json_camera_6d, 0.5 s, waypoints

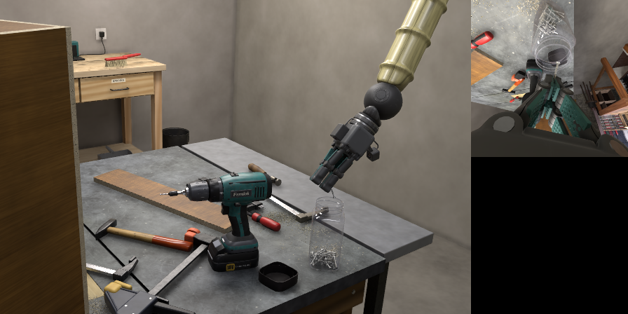R 202 54 1229, -61 80 -1, 15 11 -98, 1. Camera 1551, 4 -94 -33
{"arm": {"position": [0.202, 0.054, 1.229], "rotation": [0.781, 0.597, 0.184, 0.149, 0.107, -0.983], "gripper": 0.001}}

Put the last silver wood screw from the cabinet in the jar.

{"arm": {"position": [0.202, 0.068, 1.234], "rotation": [0.781, 0.597, 0.183, 0.149, 0.107, -0.983], "gripper": 0.034}}
